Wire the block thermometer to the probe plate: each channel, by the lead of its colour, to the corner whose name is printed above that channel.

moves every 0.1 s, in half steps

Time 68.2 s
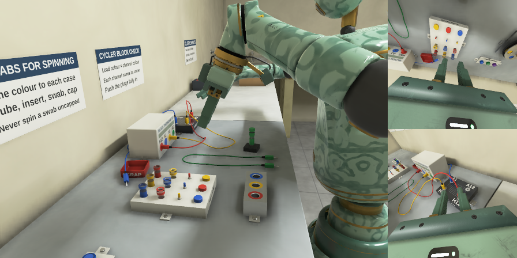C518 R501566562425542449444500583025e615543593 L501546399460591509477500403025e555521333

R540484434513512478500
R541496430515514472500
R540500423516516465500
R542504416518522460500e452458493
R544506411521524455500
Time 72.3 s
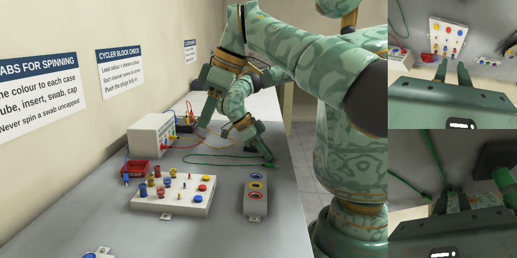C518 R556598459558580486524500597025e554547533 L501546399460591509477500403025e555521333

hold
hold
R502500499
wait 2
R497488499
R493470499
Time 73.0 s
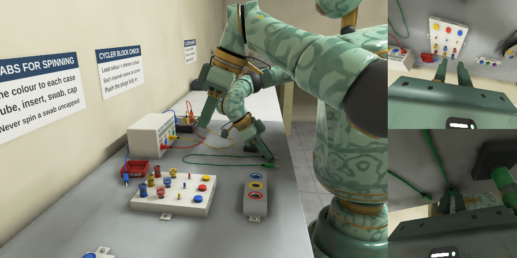C518 R556597459558580486524500597012e554547533 L501546399460591509477500403025e555521333

R486438497501500502500
R480410497501498504500
R471388499500494506500
R466378501502492510500
R461376505503488518500
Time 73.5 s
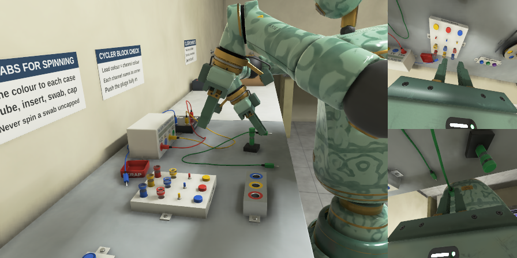C518 R549573459554583488520500598012e552529531 L501546399460591509477500403025e555521333

R460380508503484525500
R460388512501480534500
R455396518498480542500
R451408533495480552500
R444424548495478556500e534440551
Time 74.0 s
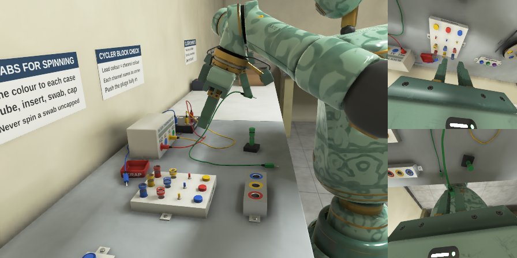C518 R537544463524597495503505600012e557502531 L501546398460591509477500403025e555521333

R441444567496478555500e534462568
R436460582499478552500
R436476593502476549500
R436492599503476546500
R437502601504476542500
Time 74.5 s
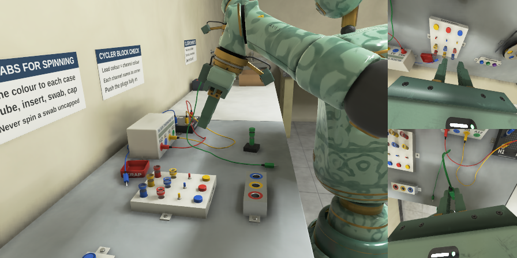C518 R522535482482598493481503598012e566497551 L501546399460591509477500403025e555521333

R441510604502476536500
R442516603500474532500
R442520603497472529500
R444526602493472526500
R446532602490474523500
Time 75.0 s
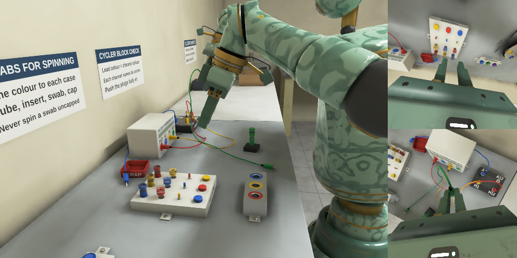C518 R504540512454587482456495590012e578510573 L501546399460591509477500403025e555521333

R449538598487474520500
R450542596484474519500
R453548592481474518500
R455554591481476516500
R457562591481478516500
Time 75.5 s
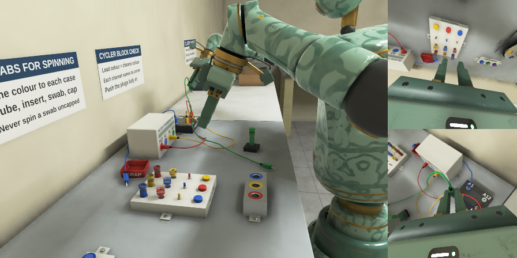C518 R490552537447574457437499577012e587528583 L501546399460591509477500403025e555521333

R457566591481480518500
R458570588485486517500
R462570582490490513500
R468568569495492509500
R473564552498496505500
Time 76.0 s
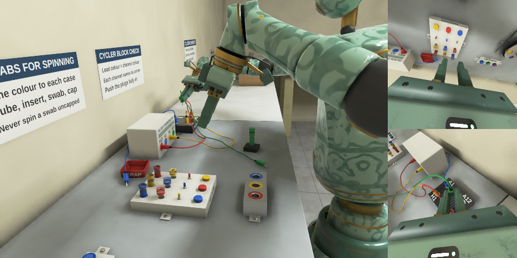C518 R480569558446561442428501569012e581540578 L501546399460591509477500403025e555521333

R484552530499498503500
R493540514
R497522503
R500510500
hold
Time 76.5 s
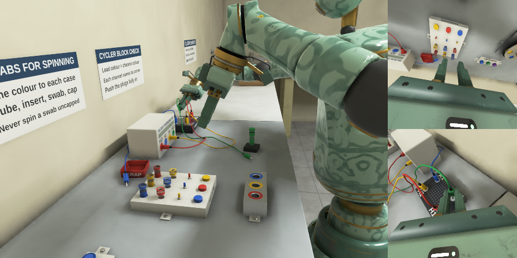C518 R477580564445559441427500568012e575543572 L501546399460591509477500403025e555521333

hold
hold
R503506492
R506514489498500501500
R505518491
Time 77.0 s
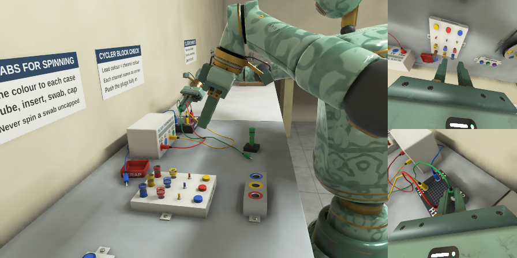C518 R478582563445559440427501568012e577545573 L501546399460591509477500403025e555521333

R501514497
R499512498
R501510497
R502510499
R500508500
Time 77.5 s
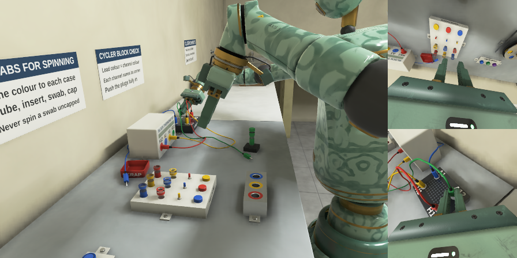C518 R478585563445558440427500568012e576546572 L501546399460591509477500403025e555521333

R500510500
R500510500
hold
hold
R502510499501500497500
R502518499
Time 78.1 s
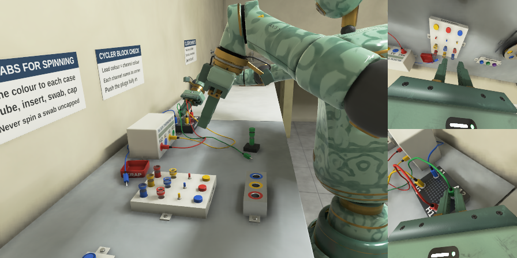C518 R477587563445558440427501568012e576547571 L501546399460591509477500403025e555521333

R500522500503500497500
R500522500
R500522500
R500524500
hold
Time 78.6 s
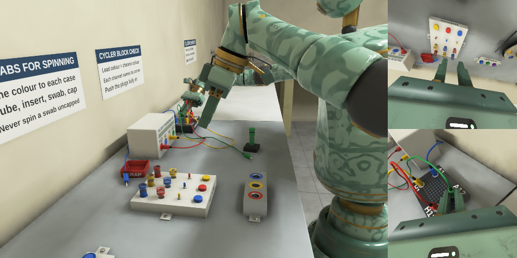C518 R478588563445558440427500568012e575547570 L501546398460591509477500403025e555521333

hold
R500516500
R502508499503500497500
R502502499
R502498499
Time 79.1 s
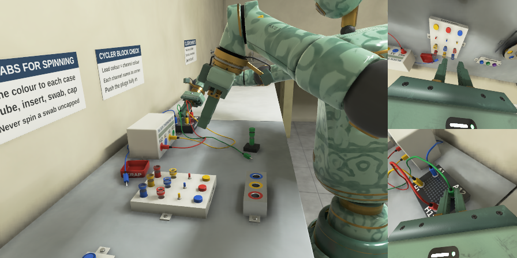C518 R477588563445558440427501568012e576548571 L501546399460591509477500403025e555521333

R500496500
hold
hold
R502496499498500501513
hold
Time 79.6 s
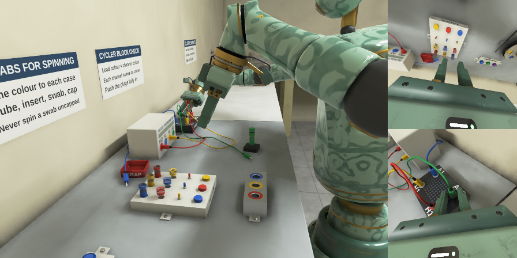C518 R477588563445559440427501568025e576547571 L501546399460591509477500403025e555521333

hold
hold
R500498500
R503488501
R506472504
R511440511502502499500
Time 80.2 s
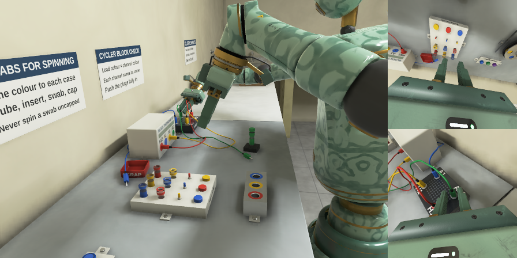C518 R478583563445559440427501568025e577546573 L501546399460591509477500403025e555521333

R518410517502504499500
R522390521505510496500
R525388518508518493500
R532412494511526489500
R540440466513530488500
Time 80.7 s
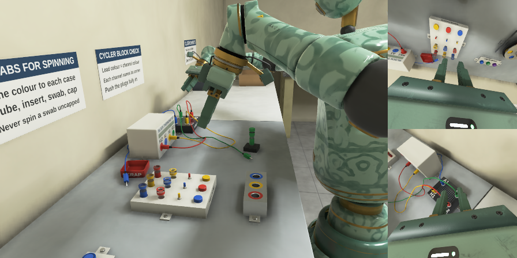C518 R485558565441566454438500579025e587534583 L501546399460591509477500403025e555521333

R543470446512532487500
R540486434511534485500
R538500429510538481500
R539504426508542477500
R541508419508546473500
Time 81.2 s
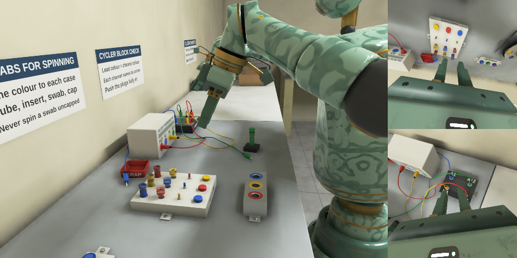C518 R496556548442580483469498595025e594526587 L501546399460591509477500403025e555521333

R543512414510550470500
R544514411509552468500
R544514411507552469500
R546516410503552469500
R545516409500552468500
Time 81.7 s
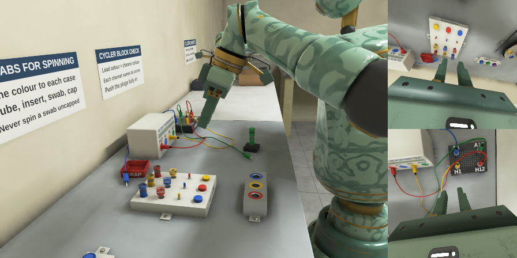C518 R506560527463592509510495599025e578515574 L501546399460591509477500403025e555521333

R545518409497554467500
R547518408495554465500
R546518406491554467500
R548516405487554468500
R548518405484552470500
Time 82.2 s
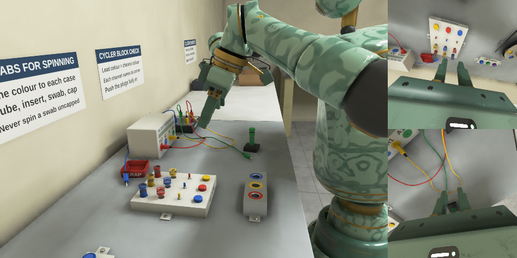C518 R520565499502599512558489581025e562514554 L501546399460591509477500403025e555521333

R548520405482552473500
R549522403481552473500
R550526400480548476500e479578463
R550536400480540482500
R548546405482532488500
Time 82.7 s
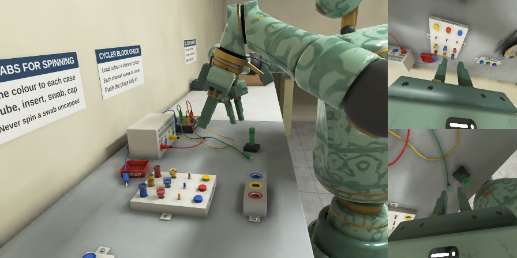C518 R532572476523597491583485554025e555531543 L501546399460591509477500403025e555521333

R538556422488522492500
R529562443493514494500
R516556470
R507544491497502499500
R502526499
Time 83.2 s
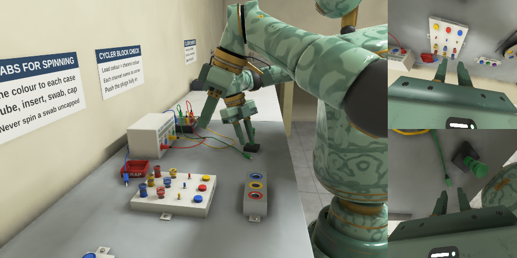C518 R539586463527595482588484545025e555546537 L501546399460591509477500403025e555521333

R501512502
hold
hold
R500498500
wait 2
R497514497498502501496
R494530496497502499500
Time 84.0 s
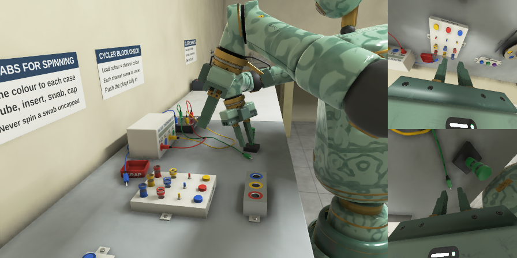C518 R538587463526595482588484545025e556548537 L501546399460591509477500403025e555521333

R499538498
R504536500
R505528502
R503520501
R503512501
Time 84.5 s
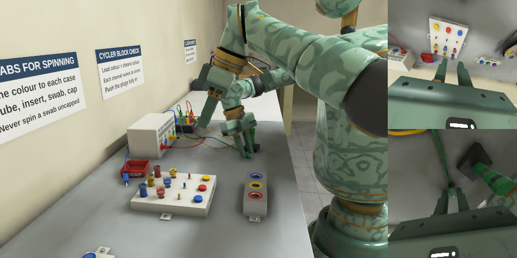C518 R538597463527594481588484544021e557553537 L501546399460591509477500403025e555521333

hold
hold
R500500500498500501479
hold
R502500499500500500500
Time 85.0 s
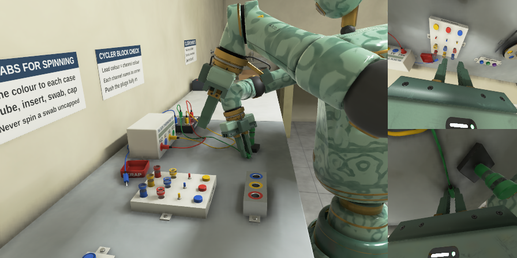C518 R538597463526594480588485544012e558554538 L501546399460591509477500403025e555521333

hold
hold
hold
R500488500
R496470500500498500500
R491444499500484500500
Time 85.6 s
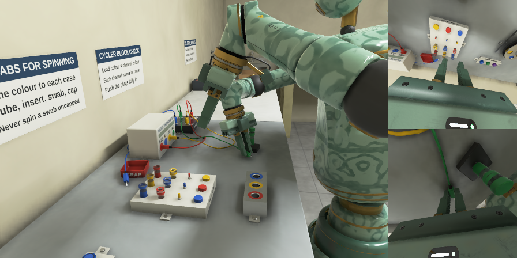C518 R538596463527594481588484544012e557552538 L501546399460591509477500403025e555521333

R487424501498468501500
R488428503499446503500e477424475
R491442504499426503500e479422465
R493454503499416503500e484422459
R493462503498414501500e490426459
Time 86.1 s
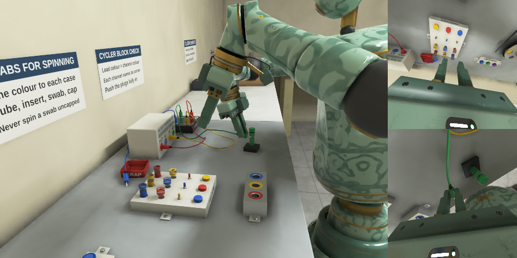C518 R535579463531595495553487584012e552532530 L501546399460591509477500403025e555521333

R493466503498414501500
R491466506496414501500
R491468506496414501500
R491468506496414500500
R492468507497414499500
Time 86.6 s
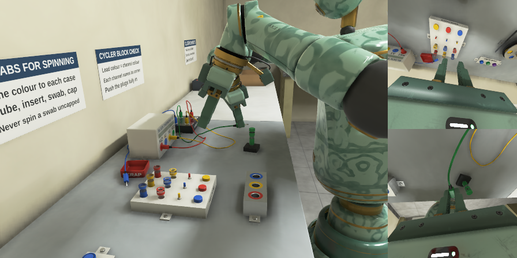C518 R533570464526595516477490597012e552515521 L501546399460591509477500403025e555521333

R490468508497414499500
R490470508497414499500
R489470511497414497500
R487470512499414496500e511466500
R488472513499414496500
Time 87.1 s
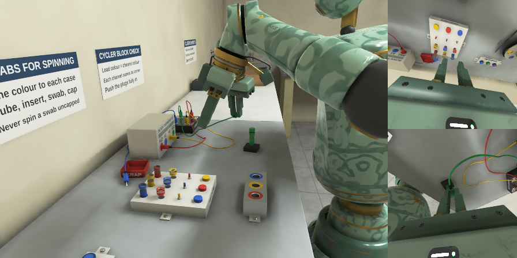C518 R530562467509596528415493552012e555503518 L501546399460591509477500403025e555521333

R486474514499414496500
R487476516499414496500
R485478517501416497500
R484480519501414497500
R485482521501414497500
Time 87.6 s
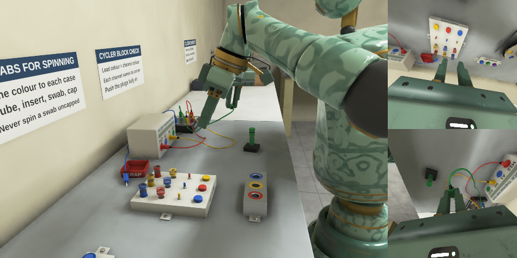C518 R526557471489596527403495476012e559494524 L501546399460591509477500403025e555521333

R483484522501414497500
R482486525501414497500
R481488527503414497500e513502559
R475490534504416499500
R467498546504420499500
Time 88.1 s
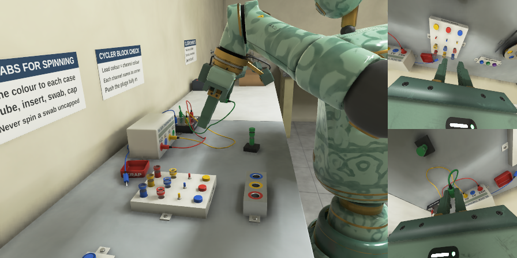C518 R520553478474596512450497414012e563493539 L501546399460591509477500403025e555521333

R455520565503442497500
R445546583503466497500
R437572584
R435590574502496499500
R432600551
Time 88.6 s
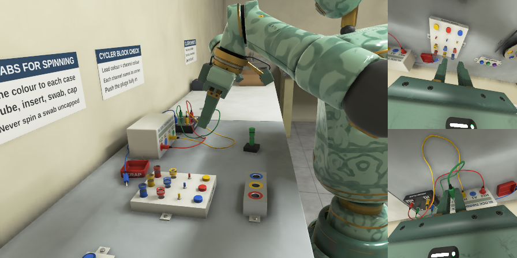C518 R506565496473596506477499403012e563504552 L501546399460591509477500403025e555521333

R428602531501500502500
R431588517
R438570512
R450548509501500502500
R464530506
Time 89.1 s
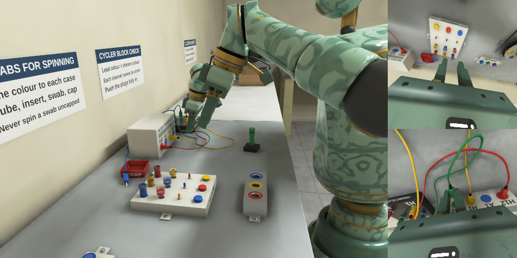C518 R488589503474596506478500402012e557519546 L501546399460591509477500403025e555521333

R479514502
R492506501
hold
R500498500
hold
hold
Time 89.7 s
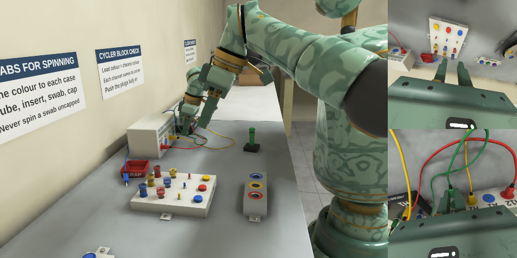C518 R485591504473596506478500402012e556521544 L501546399460591509477500403025e555521333

hold
R494498502499500498500
R488496507
R483496507499502498500
R484498504
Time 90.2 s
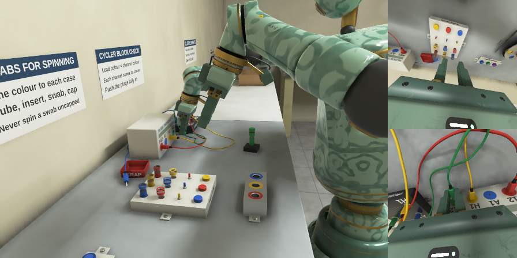C518 R482591505474597506477500403012e555522542 L501546399460591509477500403025e555521333

R488498503
R491498504
R491498504
R490500502
R490498502
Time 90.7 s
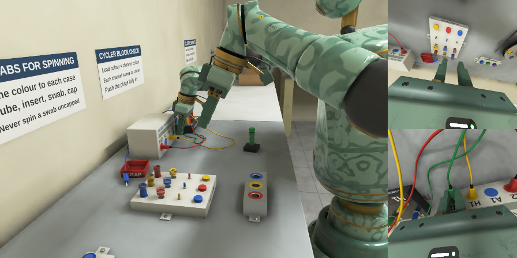C518 R479591505475597506477500403012e554523540 L501546399460591509477500403025e555521333

R490496502
R492496501
hold
R498496501
hold
R498496501
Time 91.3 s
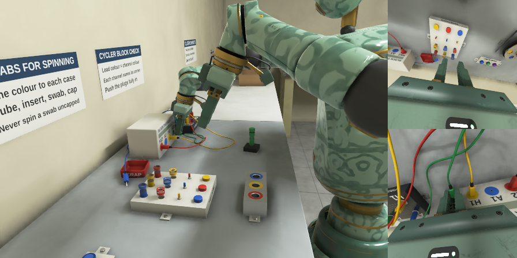C518 R478591506475597506477500403012e554524539 L501546399460591509477500403025e555521333

R492496501
R486496503501500504500
R480496504
R476496505
R479496506
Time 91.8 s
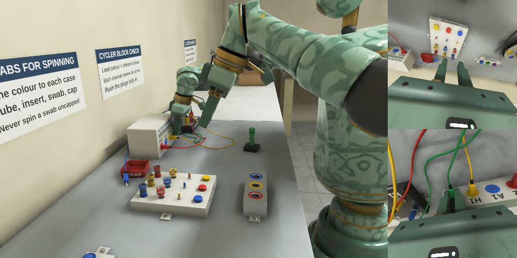C518 R476591506476597506477500403012e553525536 L501546399460591509477500403025e555521333

R479496506
hold
hold
R486496503
R494496502
R500496500500500504500
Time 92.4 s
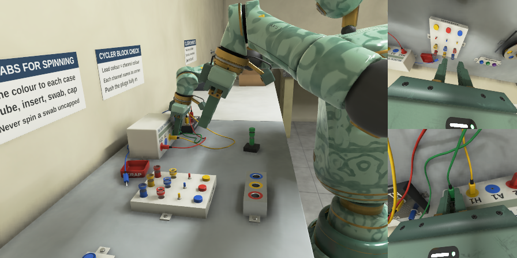C518 R476591506476597506477500403012e553524536 L501546399460591509477500403025e555521333

R504496499
hold
hold
hold
R504496499500500500513 L491504506500498500500
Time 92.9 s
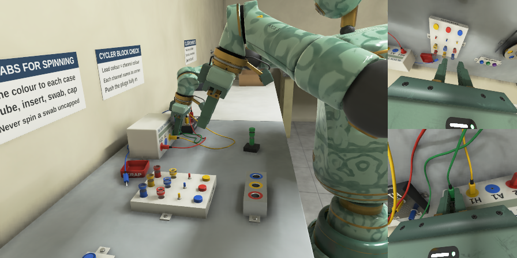C518 R476591506475597506477500403012e553524538 L500546399460591509477500403025e555521333

L480512515500494500500
L458522525499482496500
R502496499 L441530535499466492500e441448547
R504490500 L430536541500448485500e426440569
R515476500 L432534540501432482500
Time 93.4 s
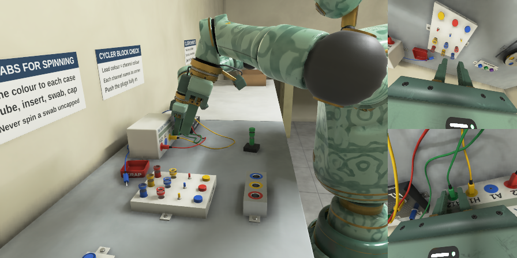C518 R477590506475597506477500403025e554523538 L490552405464593501495500400025e542511343

R539450506 L438532538503424481500
R561430518 L441530537506420483500
R582426542 L441530537510418483500
R596436562 L440532537513418484500
R602446577e579460604 L438532538516418487500
